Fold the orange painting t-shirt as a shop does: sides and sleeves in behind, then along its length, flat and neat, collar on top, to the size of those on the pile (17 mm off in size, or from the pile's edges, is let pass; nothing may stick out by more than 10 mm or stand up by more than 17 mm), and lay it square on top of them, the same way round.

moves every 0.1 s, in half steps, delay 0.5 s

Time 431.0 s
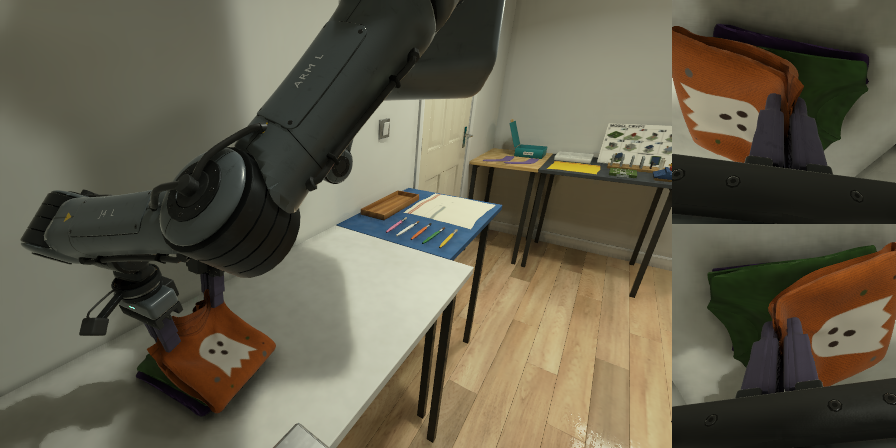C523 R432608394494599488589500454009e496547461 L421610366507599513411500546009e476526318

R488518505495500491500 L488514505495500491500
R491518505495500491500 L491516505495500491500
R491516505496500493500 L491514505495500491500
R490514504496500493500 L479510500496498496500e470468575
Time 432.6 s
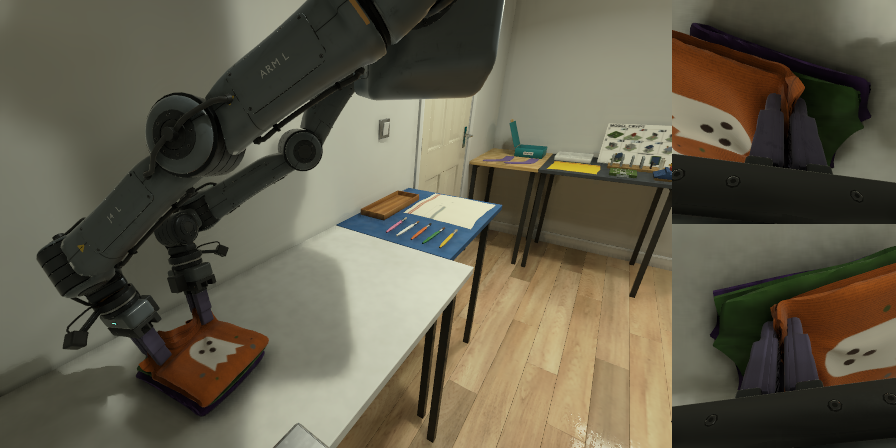C523 R423623398521594474585469457009e478537454 L412623370534594499415531543009e457515356

R501502501
hold
hold
hold
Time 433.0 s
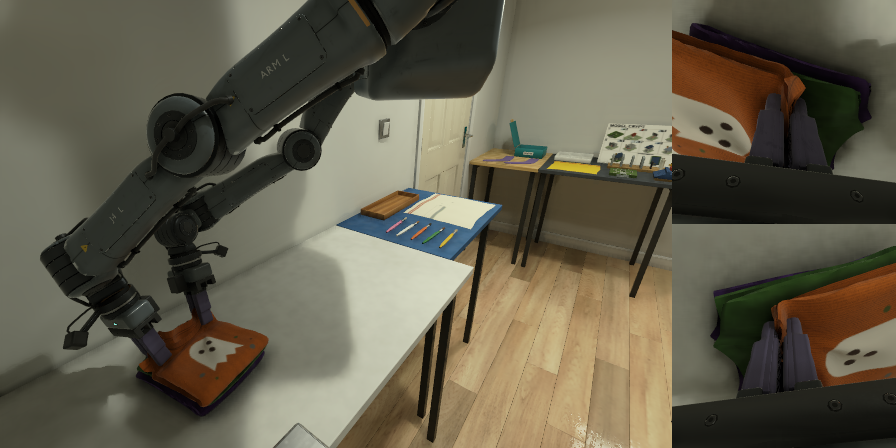C523 R423623398521594473585469457008e477537454 L412623370534594499415531543009e457515356

R501494501501500501500 L501496499e503504495
R501488504503500503500 L501490499500500503500e505506490
R500486506503500503500 L500488500501500504500e506510486
R498486504503500503500 L499486501503500503500e506512486
R497490505 L498490504501500501500e508510491
R497496505501500501500 L500496506501500501500e507508496
R497500508 L498500507e506508500
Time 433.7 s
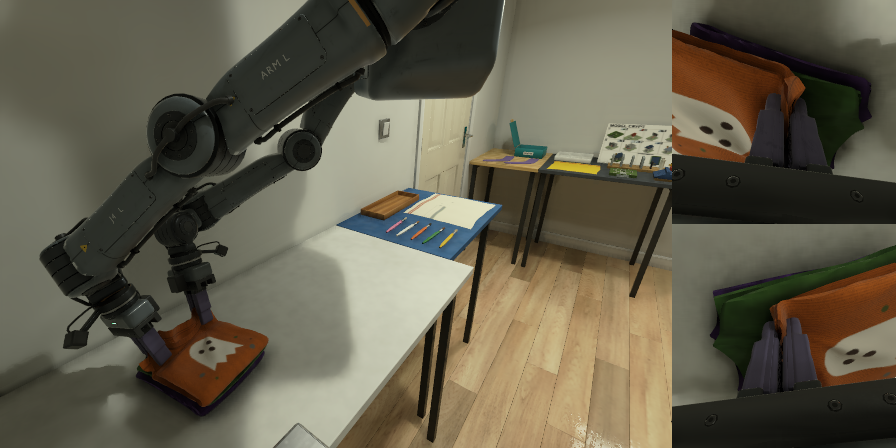C523 R423623398521594474585469457007e478538454 L412623370534594499415531543009e457515356

R498502507 L497500505e504506502
R498504504 L497502505499500499500e503504506
R499506501499500499500 L498506504e501502507
R499508501497500497500 L500510500497500497500e501500507
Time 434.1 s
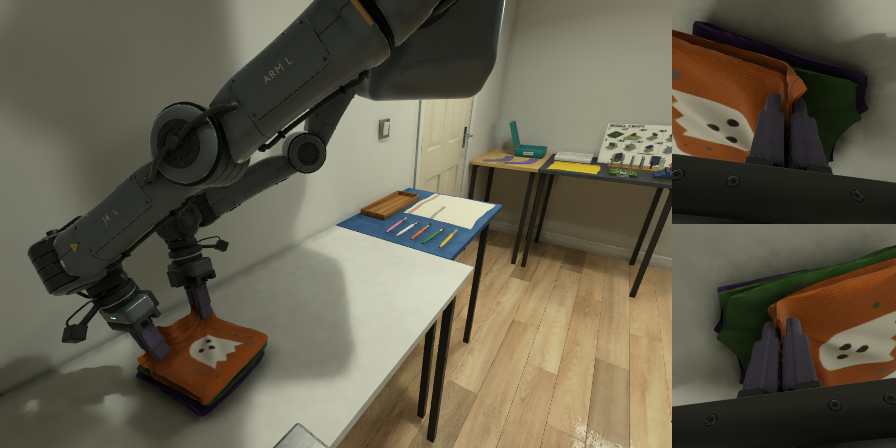C523 R423620399519595475586472457007e480539455 L412620371531595500415528544009e459518353

R500512500 L500512500e501500510
R500512500500500497500 L501514501499500499500e502502509
R500512500500500497500 L501512499499500499500e503504506
R500508500499500499500 L501508499e501504504
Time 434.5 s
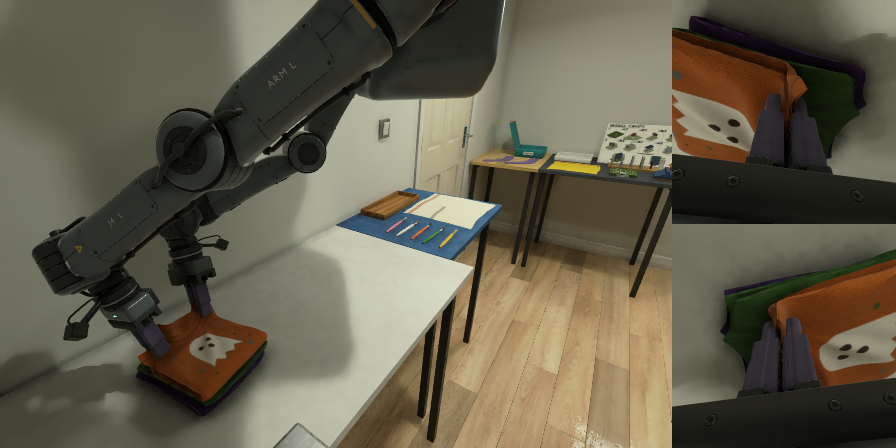C523 R423620400518595475586472456007e480539456 L412620372531595500415528544009e460519354

L504506499499500499500e503502503
L504504499e501502501
hold
hold
